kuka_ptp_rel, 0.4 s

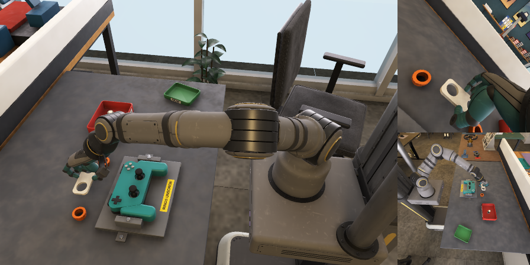R joints 129 -53 120 91 72 33 -35, 610 85 918, 0 0 -100, 100 -1 0, 23, tips 13 15 90, 14 63 91, 6 38 54. Torso joints 546. Base. Camera 263 524 1560, 8 -71 -70, -99 -13 1

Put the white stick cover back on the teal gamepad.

PTP_REL {A1 -0.39, A2 0.39, A3 -0.86, A4 -0.21, A5 -0.85, A6 0.80, A7 0.79}
GRIP(7.9)
